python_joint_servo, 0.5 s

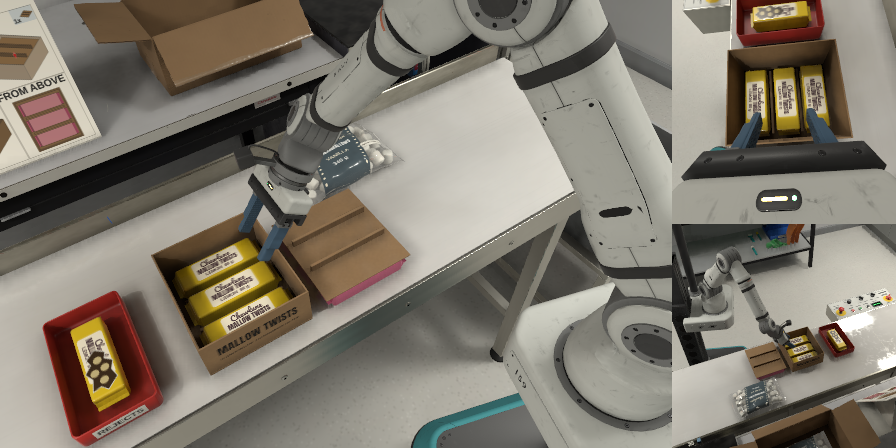R joints 53 33 109 -121 -40 -116, 493 -366 133, 57 16 -81, 27 -96 0, 64. Torso joints 484. Base. Camera 485 198 784, -15 -64 -75, -96 28 -5
arm.servo_j([0.920, 0.573, 1.908, -2.104, -0.694, -2.031])
arm.gripper.move(0.064)
torso.move(0.484)
base.move(0.000, 0.000, 0.000)

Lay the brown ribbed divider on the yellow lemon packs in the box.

arm.servo_j([1.189, 0.526, 2.043, -2.101, -0.809, -2.297])
arm.gripper.move(0.090)
base.move(0.000, 0.000, 0.001)
